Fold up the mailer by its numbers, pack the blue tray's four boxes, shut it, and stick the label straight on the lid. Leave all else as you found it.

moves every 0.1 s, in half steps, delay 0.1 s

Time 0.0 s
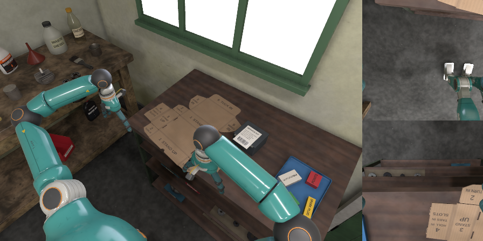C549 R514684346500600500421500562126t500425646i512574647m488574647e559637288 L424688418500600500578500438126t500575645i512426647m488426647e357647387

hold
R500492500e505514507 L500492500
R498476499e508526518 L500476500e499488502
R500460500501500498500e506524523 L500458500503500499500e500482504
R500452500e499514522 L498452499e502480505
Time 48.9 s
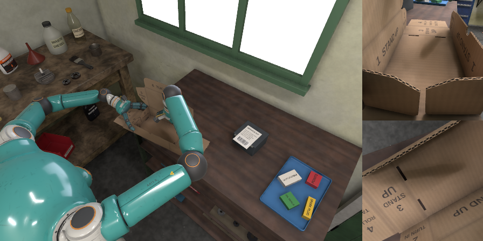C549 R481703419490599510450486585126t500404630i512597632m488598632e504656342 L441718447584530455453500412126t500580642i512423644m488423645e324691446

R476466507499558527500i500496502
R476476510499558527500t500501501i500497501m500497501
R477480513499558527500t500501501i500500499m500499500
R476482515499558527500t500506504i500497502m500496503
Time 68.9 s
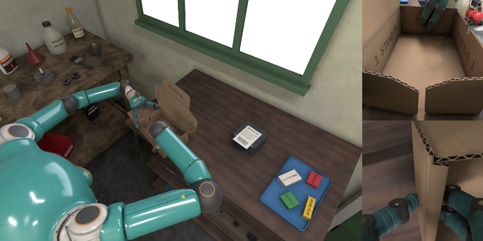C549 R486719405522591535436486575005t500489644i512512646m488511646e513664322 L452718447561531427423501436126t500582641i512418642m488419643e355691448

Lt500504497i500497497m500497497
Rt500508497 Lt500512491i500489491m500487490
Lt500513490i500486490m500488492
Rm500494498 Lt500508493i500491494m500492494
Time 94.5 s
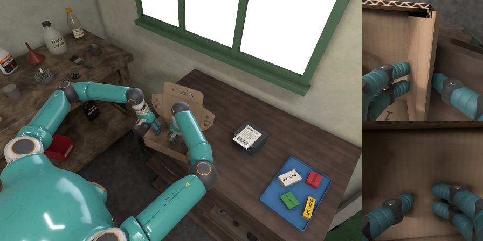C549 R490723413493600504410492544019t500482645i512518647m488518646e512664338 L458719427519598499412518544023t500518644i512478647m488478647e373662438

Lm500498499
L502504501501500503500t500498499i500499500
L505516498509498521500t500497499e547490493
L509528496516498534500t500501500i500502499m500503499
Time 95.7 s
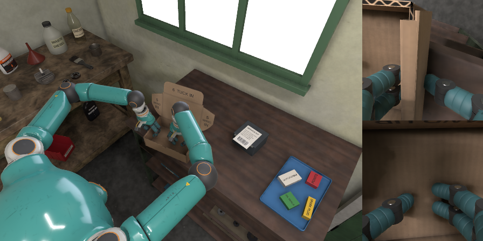C549 R490723413493600504410492544019t500482645i512518647m488518646e512664338 L456723427518598499412517544003t500508641i512488644m488487644e373662438

L498496504491502479500
L498496504490502481500t500481490i500518492m500519491
L499496502490500481500
L499496502492500482500
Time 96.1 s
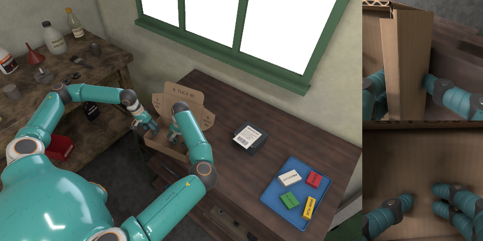C549 R490723413493600504410492544019t500482645i512518647m488518646e512664338 L456723428533594491416533543003t500506641i512487645m488486646e363665438

Rt500492503 L499496502495500488500
Lt500483491i500520491m500521490
L502498501498500499500
hold
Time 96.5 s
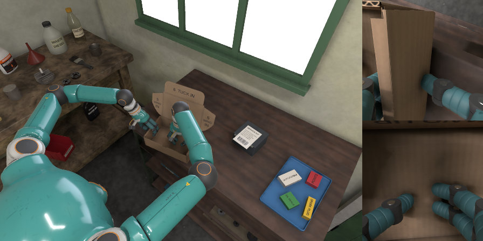C549 R490723413493600504410492544019t500482645i512518647m488518646e512664338 L456722428539591488419540542003t500506641i512487646m488486646e358666438

hold
hold
hold
hold
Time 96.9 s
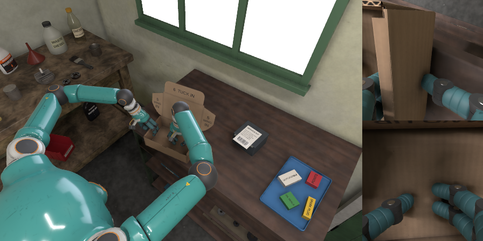C549 R490723413493600504410492544019t500482645i512518647m488518646e512664338 L456722428539591488419540542003t500506641i512487646m488486646e358666438

hold
L501496498509498500500t500488495i500516492m500517492
Rt500492504 L502496496519496503500t500492498i500513494m500514494
L502496496520496504500t500495499i500511495m500512495
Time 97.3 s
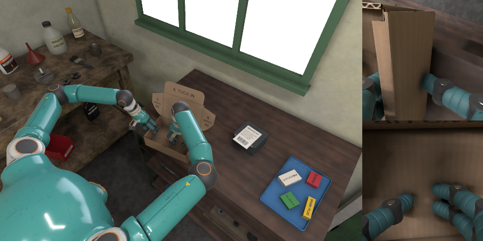C549 R490723413493600504410492544019t500482645i512518647m488518646e512664338 L456722427538592493418538543003t500507641i512487646m488486646e359665438

L502498496520496504500t500496499i500509496m500511495
L501498498520496504500i500507497m500509496
L501498498522496505500t500496498i500505497m500507496
Rt500492502 L502496496522496505500m500507497
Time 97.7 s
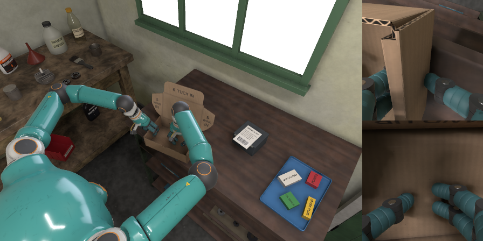C549 R490723413493600504410492544019t500482646i512518647m488518646e512664338 L456722427535593509415527546005t500509643i512487646m488486646e362664438

L502498496520496504500t500494498i500506498m500508497e523488499
L501498498520496504500i500505499m500507498
R501512498 L501498498520496504500
R497488496 L500500500512496504500
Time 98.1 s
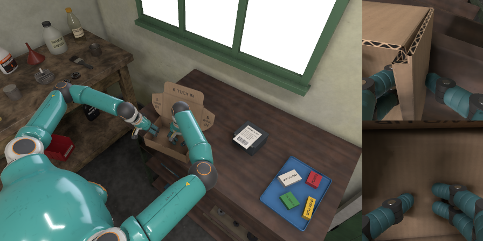C549 R490723413493600504410492544019t500482645i512518647m488518646e512664338 L456722427531592525413516547005t500510644i512488646m488487646e368662438

R494462499t500489502i500503500m500504500 L500498500504498502500
R490438510503502499500t500496500
R487430520504502497500t500501498i500504500m500504500
R484430534504500497500t500500498i500506500m500506500
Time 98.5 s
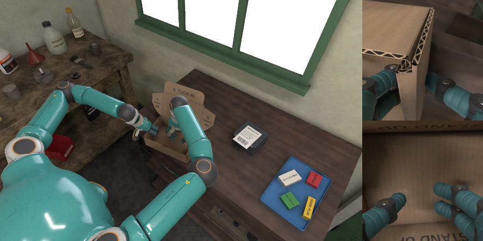C549 R489714414493600505411492544031t500473647i512520647m488521646e512660339 L456721427529591529412514546005t500510644i512488646m488487646e370662438

R479436543503500495500t500500499i500504500m500504500 Li500504499
R462450550499500493500t500497500i500506500m500505500 L500502500
R443470556495500493500i500504500
R424496557492500494500e393482565
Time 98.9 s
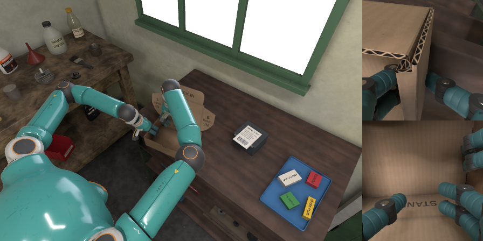C549 R482701424497600505410495544036t500473646i512526647m488526647e502653347 L456721427529591529412514546005t500510644i512488646m488487646e370662438

R422514553494500494500e387492560
R451514533497500496500
R485506510
hold
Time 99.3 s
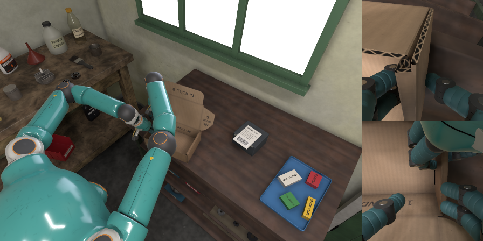C549 R469703433501600501410500544039t500472646i512528647m488528647e480651358 L456721427529591529412514546005t500510644i512488646m488487646e370662438

hold
R500500500
hold
L498502499
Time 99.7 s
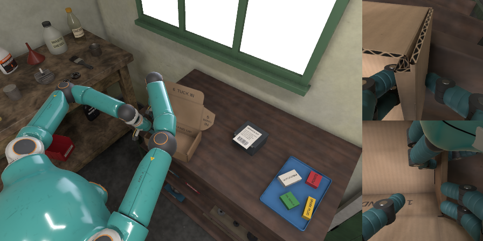C549 R469703433501600502410500544039t500472646i512528647m488528647e480651358 L456721427529591529412514546005t500510644i512488646m488487646e370662438

L498504499
hold
hold
hold
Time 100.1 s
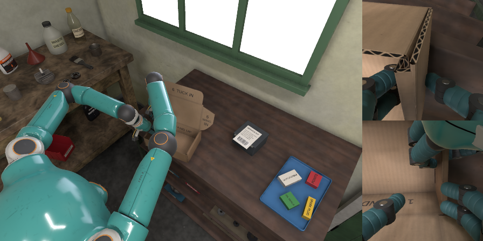C549 R469703433500600502410500544039t500472646i512528647m488528647e480651358 L456722427529591529412514546005t500510644i512488646m488487646e370662438

R502512501 L500504500t500491496i500505498m500507497
R505524503500498500500 L500508500
R504526500 L500508500m500508497
R504522500 L500510500500498500500t500491496
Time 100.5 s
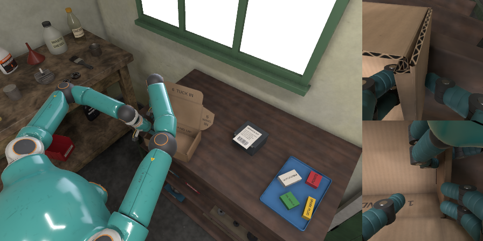C549 R470706433500600502410500544039t500472646i512528647m488528647e480652358 L456722427529591529412514546005t500509644i512488646m488487646e370663438

R504518500 L500514500
R503520499 L500516500
R503520499m500502501
Ri500503501
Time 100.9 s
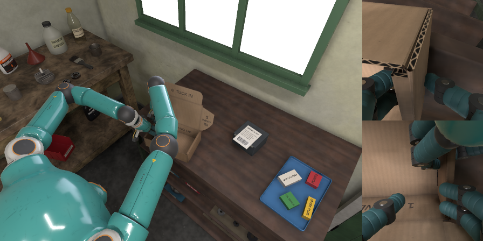C549 R470707433500600503410499544037t500472646i512526646m488526646e482654358 L456723427530591530412514545004t500509643i512488646m488487646e370663438

R503518499 L500514500
hold
Ri500504502m500503502
R503512499 L500512500t500490496i500508498m500511496
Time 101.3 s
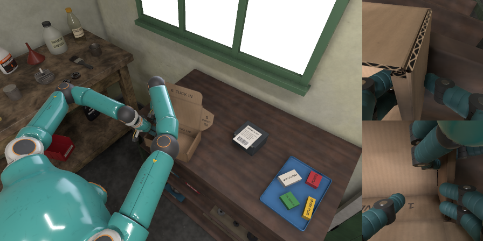C549 R470708433499600503410498544038t500472646i512526646m488527646e482654358 L456723427530591530412514545004t500508643i512488646m488487646e369663438

R508492498i500504502m500504502 L500506500t500485493i500513496m500515494
R517468493i500504502 L500500500t500484492i500513495m500516493
R534444484i500501501m500501500
R548438474499500497500t500496500i500502499m500502499
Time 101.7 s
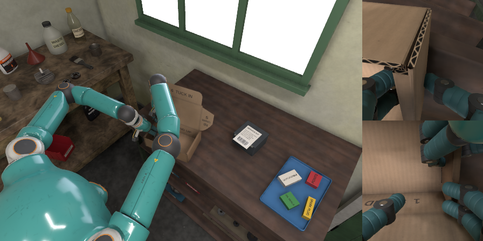C549 R473703432500600502410499544041t500472646i512530648m488530648e483652357 L456723427529591529412514545003t500508643i512488646m488487646e369663438

R550452461502508496500t500494500i500503499m500504499 L499500502500502500500
R544470451503518495500t500497500i500501499m500501499e573476453 L499500506500506500500
R541478445504522493500t500491500i500508500m500508500e572482450 L498502508502508501500
R538476446504522493500t500496500i500503500m500503500e562488452 L495502509502508501500
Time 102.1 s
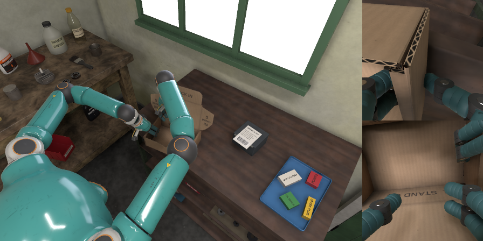C549 R484693423504600504414501551048t500467646i512532647m488532647e496646350 L456722428530591528413514548003t500508643i512488646m488487646e369663438

R539478448504522493500t500489500i500511500m500511500e553488451 L496500507500508500500
R540474451506522494500t500497500i500503500m500503500e549484451 L497500510500508500500i500515494
R539480448504522493500t500490500i500510500m500510500e543488453 L498502508500508500500
R541478445504522493500t500496500i500504500m500504500e541484449 L496500507500508500500
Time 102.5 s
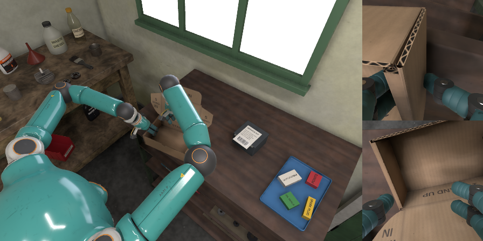C549 R493688411510599507424503565064t500459646i512540647m488540647e509643339 L455723430531591526417513553003t500508643i512487646m488487646e366662438

R551476443504526493500t500490500i500510500m500510500 L497500510500508500500
R562482440505530491500t500496500i500504500m500504500 L498502508500508500500
R575480436508536489500i500503500m500503500 L498500508500508500500
R587480431509542487500t500502499i500498499m500498499 L496500507500508500500
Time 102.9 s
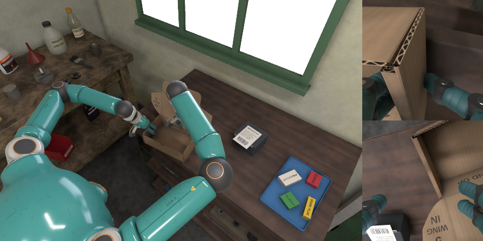C549 R505683398519598509440504580080t500450646i512548647m488548647e519640326 L454723431533591524420514558003t500508643i512487646m488487646e364662438

R592482429509544487500t500505500m500497500e534486423 L496500507501508498500
R592482429509544487500t500504500m500498500e528486422 L498500508501508498500
R593480427509544487500i500498500m500497500e523486424 L497500510502508501500
R586484433507540488500t500509499i500492500m500492500 L496502507500508500500
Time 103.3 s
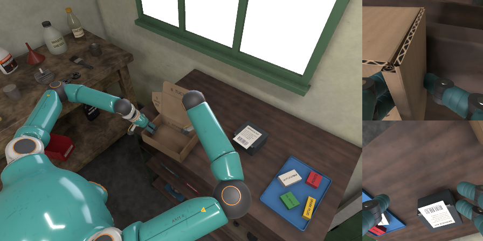C549 R526679382531595508471502596074t500454646i512546646m488546647e527637309 L454723433535591522424514563003t500508643i512487646m488487646e361661438

R553490460505524491500t500499500i500498500m500499500 L498500504
R517498489t500509499i500491499m500492499 L499500502500502500500
Rt500497500i500501500m500502500
R499500502m500502500
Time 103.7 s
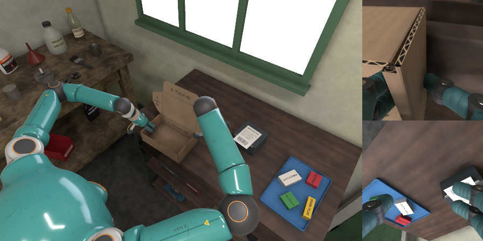C549 R536677375537593506486500599062t500460645i512539646m488540646e530636300 L453723434535591521426514565003t500508643i512487646m488487646e360661438

L501500498
Rt500498500
Ri500501500 L501500498
L501500498
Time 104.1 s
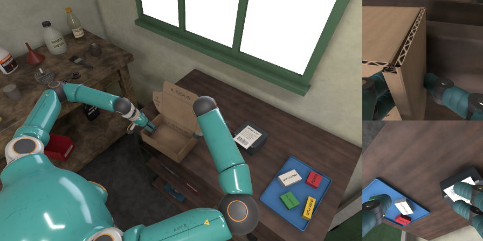C549 R536677375537593506485500599069t500456645i512542646m488543647e529636300 L453723434535591521426514565003t500508643i512487646m488487646e360661438

hold
hold
B501499501
B504494504
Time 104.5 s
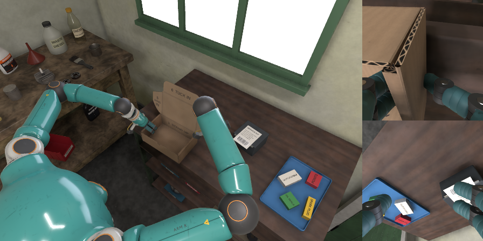C549 R536677375537593506485500599069t500456645i512542646m488543647e529636300 L454723433535591521426514565003t500508643i512487646m488487646e360661438

L503500499 B508488509
B512482514
B516477518
B518472522
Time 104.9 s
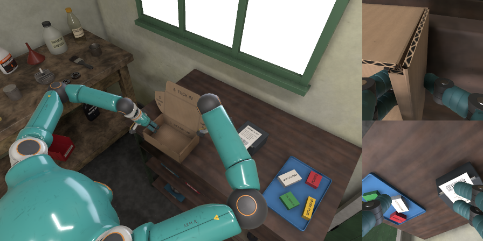C549 R540677379537593507482500598069t500456645i512542646m488543647e535636303 L457723434535591522424514563003t500508643i512487646m488487646e363661437

B520469524
L500500500 B522467525
B523467526
B523467526
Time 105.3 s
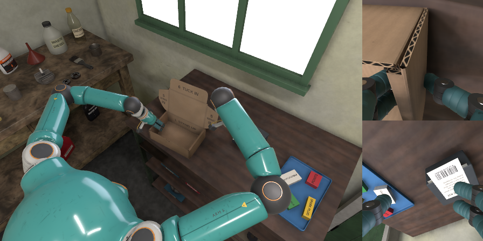C549 R551677388536593510475500597069t500456645i512542646m488543647e551636311 L463723437533591525419514557003t500508643i512487646m488487646e369661433

B521469525
B519471523
B517475519
B514480516
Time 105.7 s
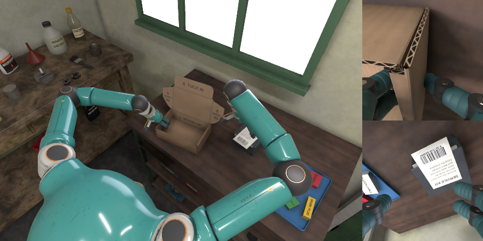C549 R561677398535593512468500595069t500456645i512542646m488543647e566636322 L470723440531591527415514551003t500508643i512487646m488487646e376661429

B510485512
B505491507
R496498498
hold
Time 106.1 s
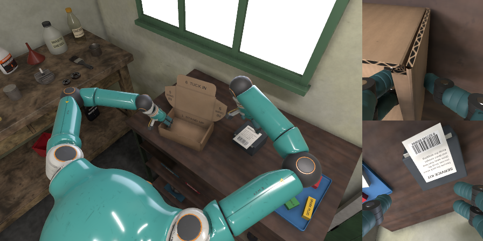C549 R565677402535593513465500594069t500456645i512542646m488543647e574636328 L472723442530591528413514548003t500508643i512488646m488487646e380661427

hold
hold
hold
R516500454496490507500t500497500i500503500m500503500 Lt500490496i500510496m500510496
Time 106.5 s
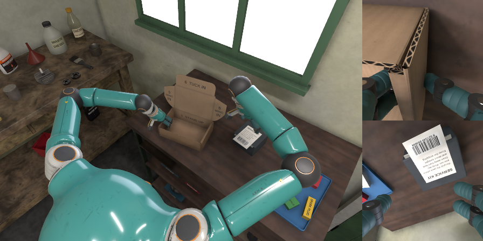C549 R564677402535593513465500594069t500456645i512542646m488543647e574636327 L472723442530591528414514548003t500508643i512488646m488487646e380661427

R529500407492480511500t500496500i500504500m500504500 Lt500498499i500502499m500503499
R535502387491478513500t500495500i500505500m500505500 Lt500501500i500499500m500499500
R533502391491478513500 L501498498
R532502393490478515500t500496500i500505500m500504500 L498486499497498501500t500501500i500499500m500499500
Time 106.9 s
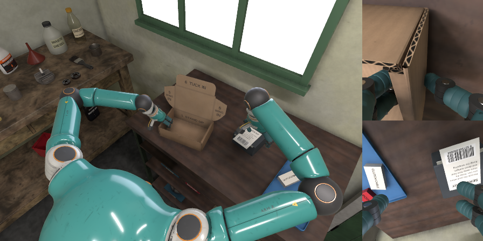C549 R570677383526596512452501588078t500452645i512547646m488547647e580637311 L472723442530591528414514548007t500510643i512486647m488485647e380661427

R531502394488478514500m500503500 L497470496496498503500t500502500i500498500m500498500
R532502393488478514500t500495500i500505500m500505500 L495452493495498504500t500509501i500493500m500493500
R534502394490478515500t500497500i500503500m500503500 L492440489494496503500t500510501i500494500
R534502394490478515500t500495500i500505500m500505500 L483438493493496501500t500508501i500496500m500496500
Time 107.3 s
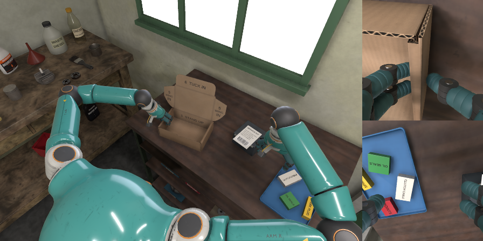C549 R578678359514599508438502578087t500447646i512551647m488551647e581636285 L471715440528592526413513547016t500515644i512482647m488481647e380658427

R532502393489478512500t500498500i500502500m500503500 L467442498492496498500t500506501i500497500m500498500
R532502393489478512500t500495500i500505500m500506500 L438452505492500489500
R530502401491480513500m500504500 L420462509495502484500i500499500
R517500439494488508500 L443480508499500488500
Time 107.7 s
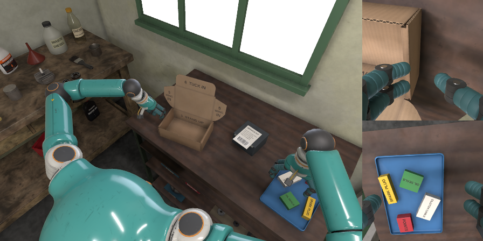C549 R585678335502600502425500567096t500443646i512556647m488556647e574633263 L461703441532592521413520544027t500522645i512478647m488478647e371651424

R506500480496496503500 L483494502500500496500
Re505508503
hold
hold
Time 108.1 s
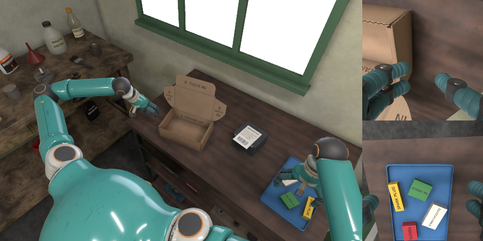C549 R587678330499600500423499564099t500441646i512557647m488557647e572633258 L457701441536591521414524544027t500523645i512478647m488478647e361649419

hold
hold
hold
L501500503
